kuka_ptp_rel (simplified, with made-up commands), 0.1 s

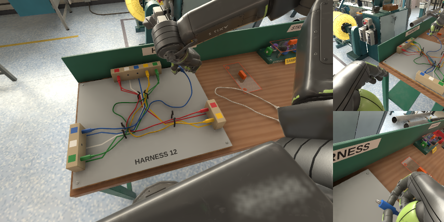R joints 119 38 -125 118 -105 93 -26, 465 -244 98, 19 5 -98, 26 -97 1, 0, tips 18 36 105, 19 57 108, 6 45 63, -10 42 56, -22 42 51. L joints -34 109 31 60 160 -96 -42, 394 457 258, -34 -51 -79, -77 64 -8, 96, tips 15 12 123, 21 -106 124, 4 -106 125, -13 -107 122, -28 -104 102. Torso joints 410. Base. Head -23 57. Camera 87 -26 486, 51 -21 -84, -39 -92 0

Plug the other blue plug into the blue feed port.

R: PTP_REL {A1 -0.96, A2 -2.65, A3 1.44, A4 1.44, A5 -0.95, A6 -0.51, A7 1.42}
R: SET_ring({ring_x 0.4, ring_y 1.7, ring_z -0.7})
